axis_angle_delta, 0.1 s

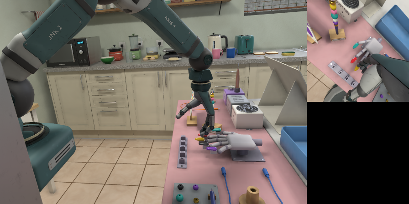R 374 -413 114, 1 60 -80, -2 -80 -60, 88, tips 15 -5 124, 21 98 125, 5 99 125. Base. Camera -358 -402 452, 93 15 -32, 14 -99 -7

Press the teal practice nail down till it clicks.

position: 0.6 -0.6 0.7; gripper: 8.9; thumb: 0.0 -0.1 0.0; index: 0.0 0.1 0.0; middle: 0.0 0.0 0.0
base: 0.0 0.0 0.0
